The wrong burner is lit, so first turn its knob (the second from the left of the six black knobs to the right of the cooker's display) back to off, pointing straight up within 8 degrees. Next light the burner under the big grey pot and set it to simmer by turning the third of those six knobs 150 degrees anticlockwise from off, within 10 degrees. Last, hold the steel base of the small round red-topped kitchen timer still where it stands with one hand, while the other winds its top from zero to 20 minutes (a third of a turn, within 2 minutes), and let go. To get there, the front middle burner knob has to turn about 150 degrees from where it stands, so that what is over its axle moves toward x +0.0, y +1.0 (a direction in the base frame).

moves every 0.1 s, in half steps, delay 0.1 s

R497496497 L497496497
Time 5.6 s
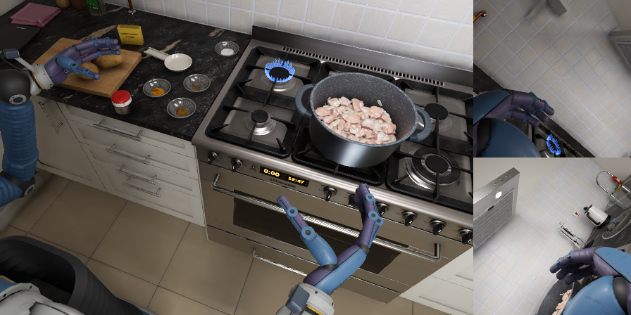C553 R536617318487487598599501513116t515473639i523611642m506611642r489611637e513741226 L416629427599493490490499400116t515527639i523389642m506389642r489389637e307743407

hold
Rr500488501
R497496500r499450491 L497498500
Ri501500500r500428464
Rr502441437
Rr502474447
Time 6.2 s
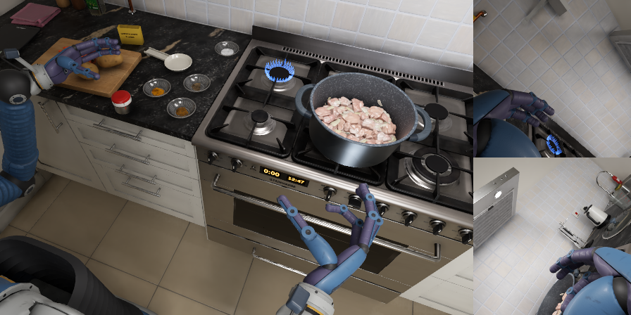C553 R537617318487487598599501513116t515473639i524611642m506611642r490536598e513740226 L416629427599494490490499400116t515527639i523389642m506389642r489389637e307743407

hold
Rr501500493
Rr500500498
R504512501499498507500t500503501i500496500m500496500
R515536507498494522500t500506502i500493500m500493500
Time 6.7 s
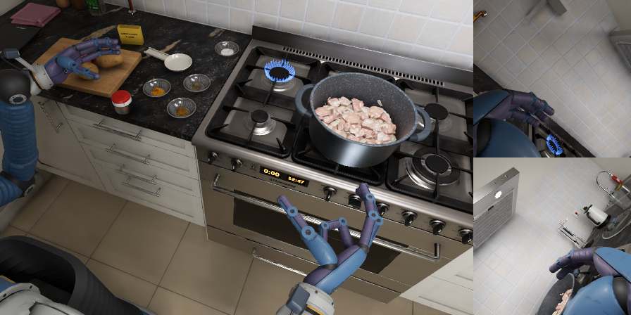C553 R537618318487487598599503514116t515473639i524609642m506610642r491531571e513741225 L416629427599494490490499400116t515527639i523389642m506389642r489389637e307743407

R531566515498490540500t500509502i500491500m500490500
R543592523496486556500t500511502i500490500m500490500
R549606525494482565500t500510503i500490500m500490500
R548606524491482568500t500510502i500490500m500490500
R545600524490484569500t500511500i500490500m500489500
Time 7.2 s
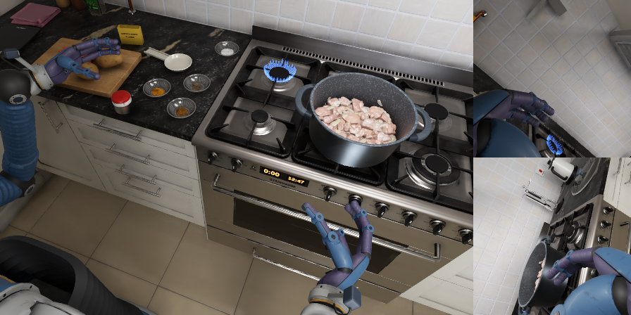C553 R548642324481483597583550525089t515489644i524593642m506593642r491531571e504749224 L416629427599494490490499400116t515527639i523389642m506389642r489389637e307743407

R544594526487484570500t500511499i500489500m500489500
R542588524485486568500i500489500m500489500
R541584523485486568500t500502500i500490500m500490500
R538578523485488568500t500503497i500490500m500490500
R533574522485488568500t500504499i500495500m500495500
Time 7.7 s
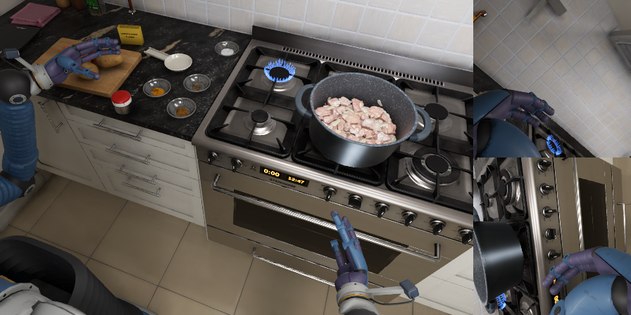C553 R560666331480481596532591525062t515498643i524576642m506576642r491531571e504748222 L416629427599494490490499400116t515527639i523389642m506389642r489389637e307743407

R532568521485490568500t500505500i500496500m500496500
R532566521485490568500t500507501
R529560521485490568500t500510501
R528556520487492570500t500505501i500497499m500497499r500500499
R526552519487492570500t500514502i499492498m500493498r500501497e517492517
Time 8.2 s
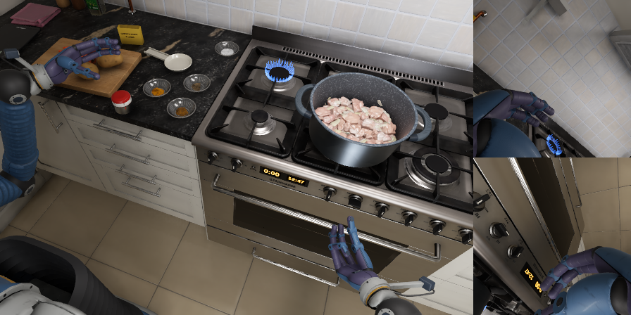C553 R569684337483481597469594513047t515509644i524571642m506571642r491531570e508745222 L416629427599494490490499400116t515527639i523389642m506389642r489389637e307743407

R524548517487494570500t500501500i500501500m500501500r501500500e516494521
R523544519487494570500t500499499r500500501
R520542519489496571500
R519538518490496569500
R517536517491498570500
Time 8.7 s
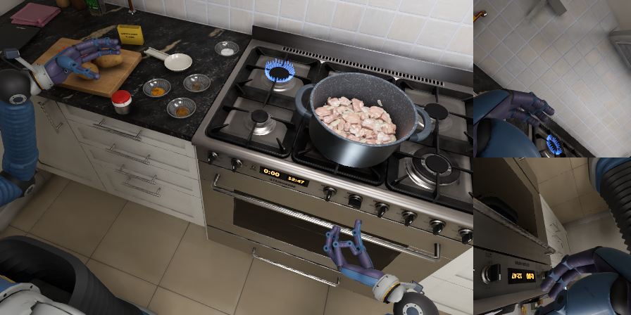C553 R575697342491483598417556502045t515512644i524572642m506572642r491531570e511744227 L416629427599494490490499400116t515527639i523389642m506389642r489389637e307743407

R516532518491500570500
R514530517494500570500
R513526516496500571500e484526529
R513524516496502571500e477532528
R510520516497504570500
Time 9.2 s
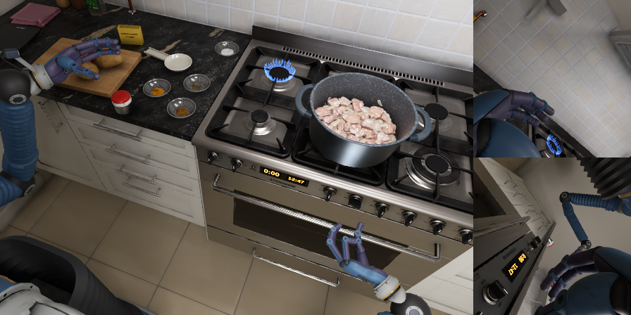C553 R580706346500486599400500500045t515512644i524572642m506572642r491531570e509747231 L416629427599494490490499400116t515527639i523389642m506389642r489389637e307743407

R510516516500506570500
R507516516501506571500
R507514516501508571500
R506512515504510571500
R504508514505510569500e443546516
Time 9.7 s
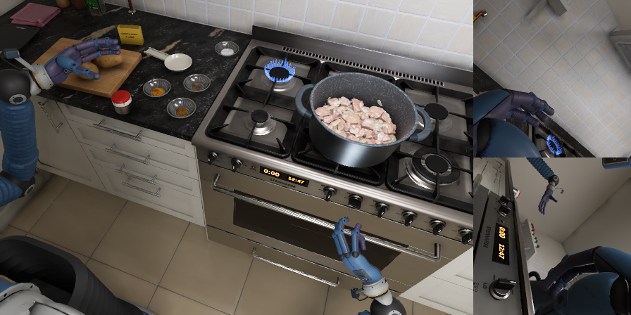C553 R584711351515491599425434505045t515512644i524572642m506572642r491531570e498758235 L416629427599494490490499400116t515527639i523389642m506389642r489389637e307743407

R504506514508512569500
R504502514510514570500
R501500514511514569500
R500498513512514564500 L497496497
R500498510511514553500
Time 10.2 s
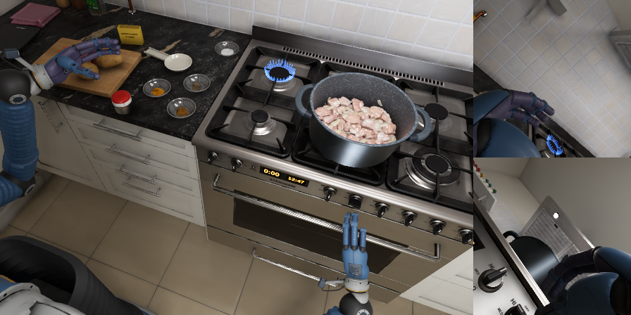C553 R586713355527497596474404504045t515512644i524572642m506572642r491531570e486767237 L416629427599494490490499400116t515527639i523389642m506389642r489389637e307743407

R499496507508512540500
R499496504505508525500
hold
R497496500502502501500
hold
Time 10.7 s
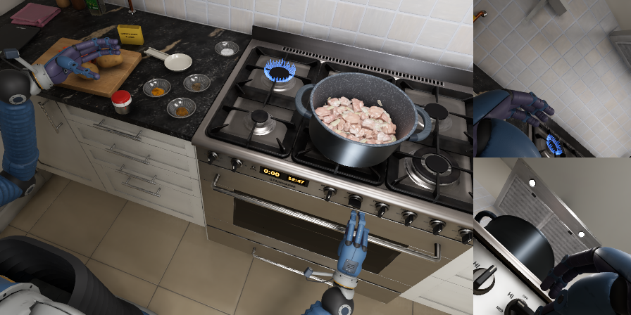C553 R587714356535500594501400500045t515512644i524572642m506572642r491531570e478771238 L416629427599494490490499400116t515527639i523389642m506389642r489389637e308743407

hold
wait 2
R497492497
R497490497
hold
hold
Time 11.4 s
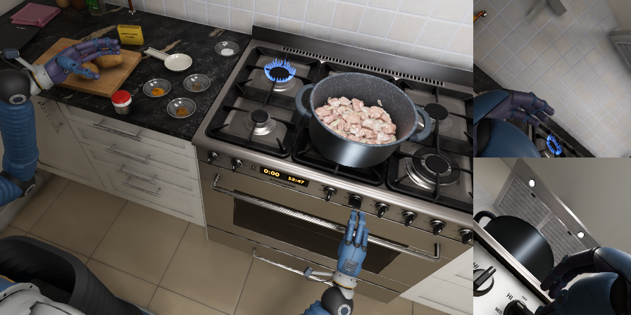C553 R587713356535500594500400500045t515512644i524572642m506572642r491531570e477771238 L416629427599494490490499400116t515527639i523389642m506389642r489389637e308743407

hold
R501494514t500503500i500498500m500498500
R506492528t500505500i500495500m500495500
R508492535t500505500e512502536
R506494533t499505500i500495500m500495500
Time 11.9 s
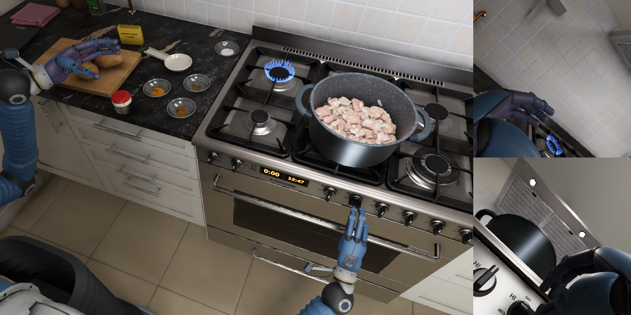C553 R588713361535500594500400500036t515517644i524568642m506568642r491531570e479771242 L416629427599494490490499400116t515527639i523389642m506389642r489389637e308743407

R505494532t499505500i500495500m500496500
R506494528t500505500i500495500m500495500
R505494519500502500500t500505500i500495500m500496500
R501494514t500505500i500495500m500496500
R499496507t500501500i500495500m500496500
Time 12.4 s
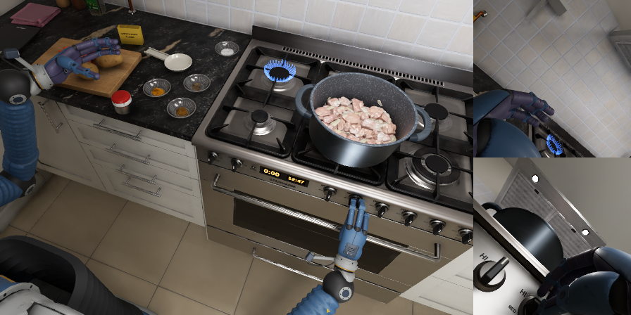C553 R590713368535500594500400500023t515523644i524561642m506561642r491531570e482771247 L416629427599494490490499400116t515527639i523389642m506389642r489389637e308743407

R500494503t500499500i500495500m500496500
Ri500495500m500496500
Ri500495500m500496500
Ri499500500m500495500
Rm500495500
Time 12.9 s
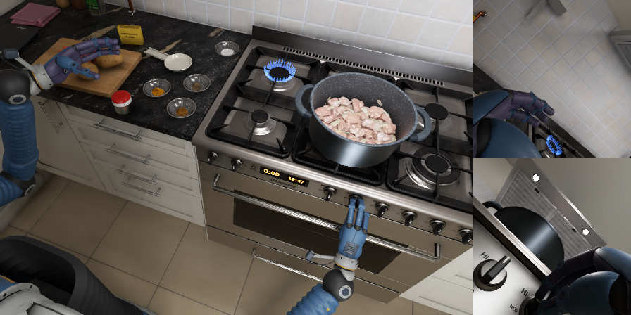C553 R590712368535500594500400500018t515522644i524555643m506554642r491531570e482771247 L416629427599494490490499400116t515527639i523389642m506389642r489389637e308743407

Rm500495500
R497496500502500504500t500504500i500497499m500499499
R499496502506500515500t501508500i500495498m500498498r500500498
R499496502513500531500t501509500r500501497
R499496502518500548500i499495498m500496498r500500496
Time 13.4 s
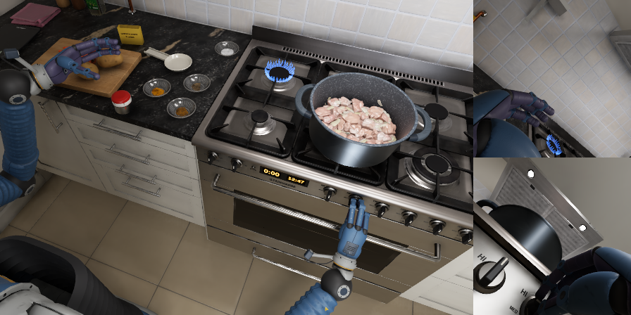C553 R590713368535500594512401496017t514523644i524556642m506553642r491532568e480772248 L416629427599494490490499400116t515527639i523389642m506389642r489389637e308743407

R499494502525500564500t502509500i498494498r500501497
R499494502529500578500t503510500m500494497r500501497
R499496502533500586500t504512500i498493498m500493497r500501497
R499496502535502590500
R499496502535502590500e469516541
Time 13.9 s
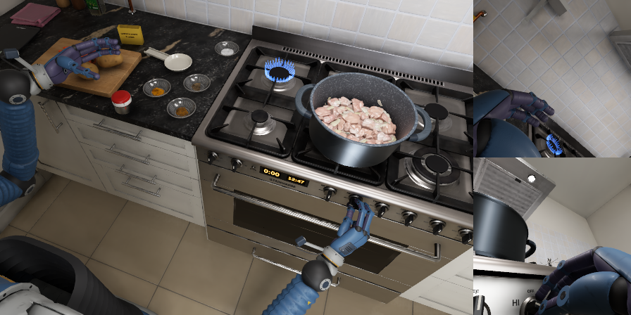C553 R590712368535500594571435473017t513523644i524555643m507554642r491533563e471777252 L416629427599494490490499400116t515527639i523389642m506389642r489389637e308743407

R497496503533500589500
R497496503535500590500
R497496503535500590500t505512501r500501499e489508576
R496496502530500584500
R496496502526500573500
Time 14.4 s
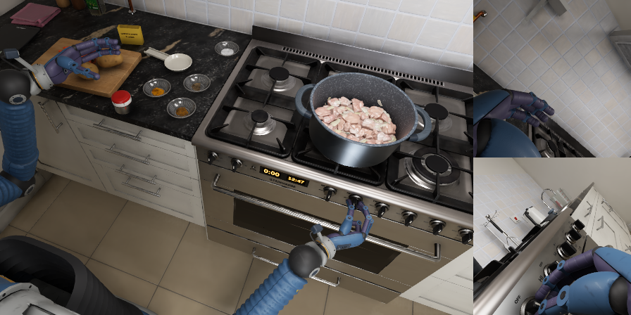C553 R590712368536499593593506464016t513524645i524555643m507554642r491534563e467779264 L416629427599494490490499400116t515527639i523389642m506389642r489389637e308743407

R497494503521500556500t505511500m499491496e505496563
R497494503514498540500t505512499m498489495r500500499
R497494503507498524500
R497496503504500511500t506515500i500497498m499487494
R497498503502500504500i500496498m499488494r500500499
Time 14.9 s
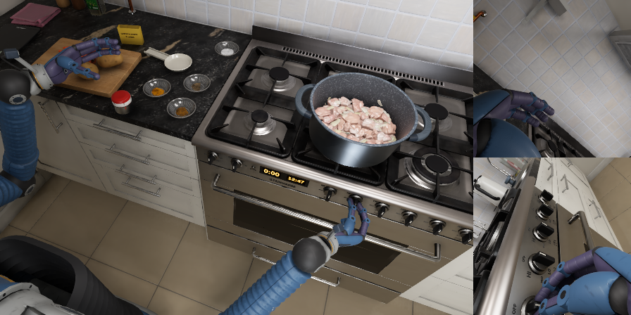C553 R590712368536500593584544468014t513524644i523551641m507557643r491534561e468778276 L416629427599494490490499400116t515527639i523389642m506389642r489389637e308743407

Rt507517500m499487494r500501499
R497496503t507518500m498485493r500501498
Rt505514500i499497499m499488495
R497496500t502504500i500499499m499496498r500499500
R495496496t500499500i500501500m500501500r500499501
R491496485t500499500
R490496471498500499500t500499500i500501500r500500501
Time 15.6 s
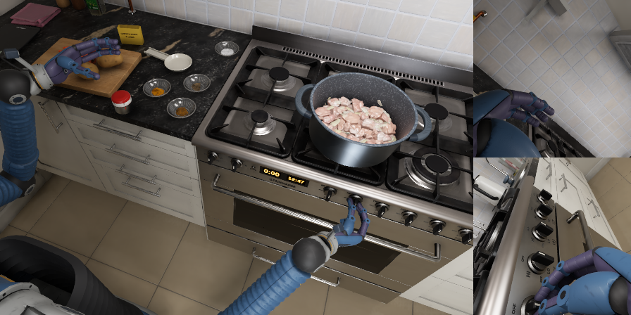C553 R589712367536500593584545468017t513524645i524552641m507559644r491534560e467778276 L416629427599494490490499400116t515527639i523389642m506389642r489389637e308743407

R497496451492500481500t500498500i500501500m500500499
R511496439486500460500t500496500i500503500m500502499
R540496442481500451500t501493500i500510501m500507500r500499504e521492396
R564494457482500452500t501491500i500514501m499509500r500498506
R568496471486498463500t501489499i500515501m499510499r500498506
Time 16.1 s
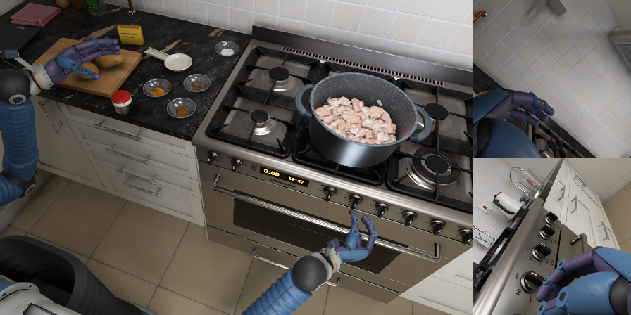C553 R595712355536501593592517465028t514518645i524559641m507564643r491533563e471777255 L416629427599494490490499400116t515527639i523389642m506389642r489389637e308743407

R555496480492500475500t501493499r500499505
R529494490496500486500
Rt500499500i500502500m500501500r500500502
Rt500499500
Rt499500500
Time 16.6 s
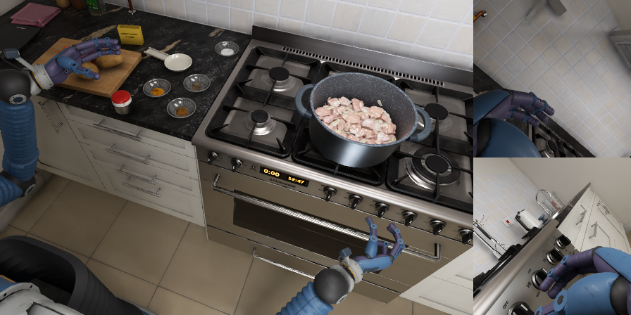C553 R604712352535500594594500465046t515510644i524572642m506572642r491532570e476774250 L416629427599494490490499400116t515527639i523389642m506389642r489389637e308743407

R498496499t500501500
hold
Rt500502500i500499500m500499500
R502496510t500505500i500495500m500496500
R508496522t500505500m500496500
R510496529t500505500i500495500m500496500
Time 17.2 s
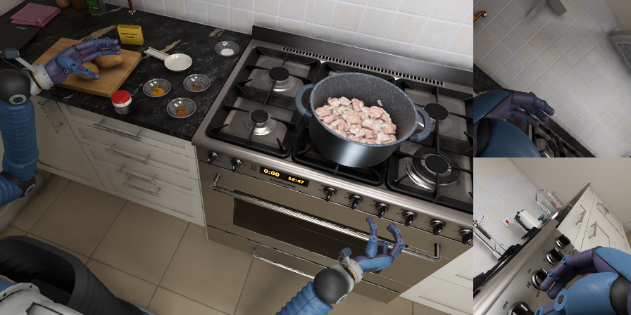C553 R605713353535500594594500465039t515515644i524569642m506569642r491532570e477774252 L416629427599494490490499400116t515527639i523389642m506389642r489389637e308743407

R508494528t500505500i500495500m500496500
R508494525t500505500i500495500m500496500e512496520
R506496521t500505500i500495500m500496500e513496516
R504494517t500505500i500495500m500496500e509496515
R503496513t500505500i500495500m500496500e504498514
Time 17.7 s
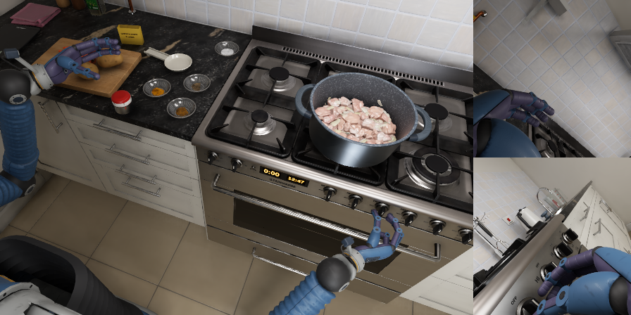C553 R608713360535500594594500465024t515523644i524561642m506563642r491532570e480773257 L416629427599494490490499400116t515527639i523389642m506389642r489389637e308743407

Rt500505500i500495500m500496500e504498508
Rt500499500i500495500m500496500
R500496500t500499500i500495500m500496500
Ri500495500m500496500
Ri500500499m500496500
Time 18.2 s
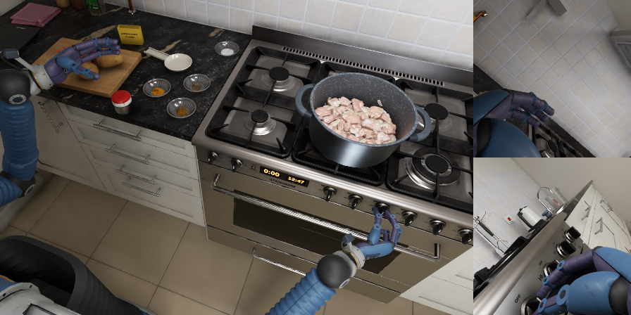C553 R608712361535500594594500465017t515523644i524553642m506556642r491532570e480773258 L416629427599494490490499400116t515527639i523389642m506389642r489389637e308743407

Ri500501500m500496500
Rm500496500
R497496500498498493500m501500500
R497496500494498482500t500510500i499496498m500497498r500500499
R497496500488500467500t501518500i498492497m499493496r500500496
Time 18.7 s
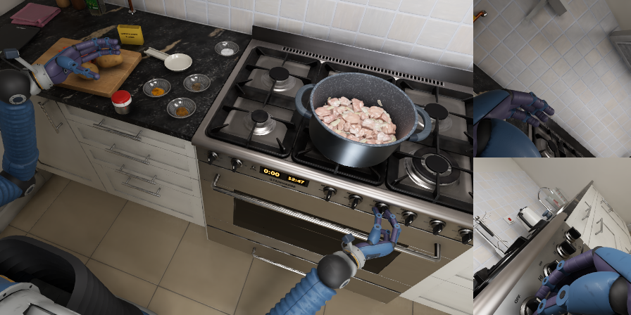C553 R608712361535500594594498465016t515523644i524554642m507553642r491532570e481773257 L416629427599494490490499400116t515527639i523389642m506389642r489389637e308743407

R499496502482500449500t501523499i498490496m499491495
R500496500475500433500i498489496r500501496
R500496500469500418500i498487495m500493497r500501496
R499494502467500408500t498521498
R499494502466498405500r500501497
